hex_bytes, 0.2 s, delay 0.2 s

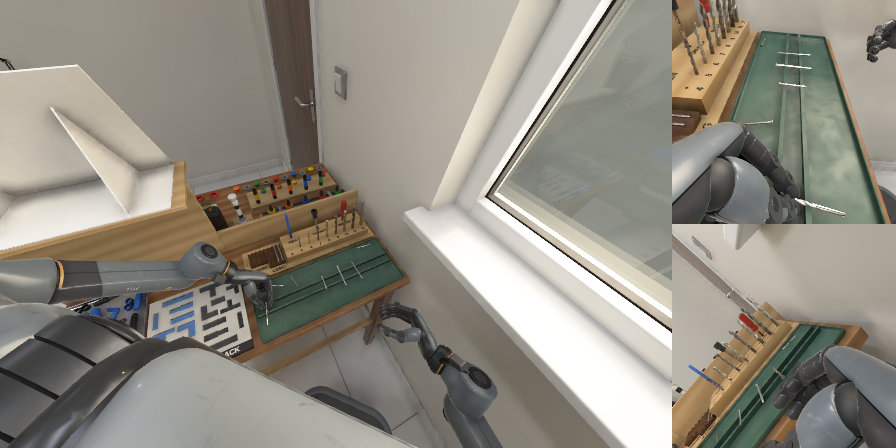R 126 607 209, -95 17 26, 29 16 94, 30, tips 17 23 123, 26 70 125, 6 70 124, -15 70 121. L -208 649 264, 25 79 -56, -69 -27 -68, 0, tips 16 -41 124, 24 -54 125, 6 -44 70, -13 -40 62. Base. Head 20 48. Camera 664, 0 74 67, 100 0 0

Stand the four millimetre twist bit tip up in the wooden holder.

800800800800800800AE28008008008008008008008008008008008008627D973888B757889FFF800800800800800800800800800800800800800800800800800
